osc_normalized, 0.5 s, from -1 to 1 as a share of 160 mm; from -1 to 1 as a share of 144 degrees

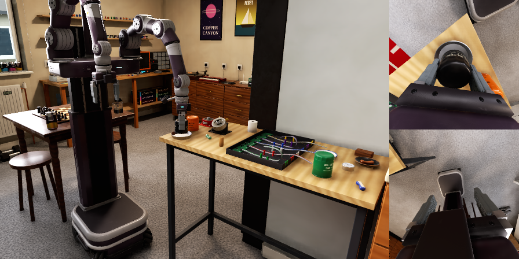R 336 -98 217, 0 0 -100, 0 -100 0, 94. L 485 224 63, -1 -1 -100, -82 58 1, 69. Base. Camera 1581 -633 486, -72 62 -31, 65 76 1

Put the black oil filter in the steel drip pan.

[-0.001, 0.000, 0.000, 0.000, 0.000, 0.000, -1.00, -0.003, 0.000, -0.124, 0.001, -0.002, 0.000, -0.78, 0.000, 0.000, 0.000]
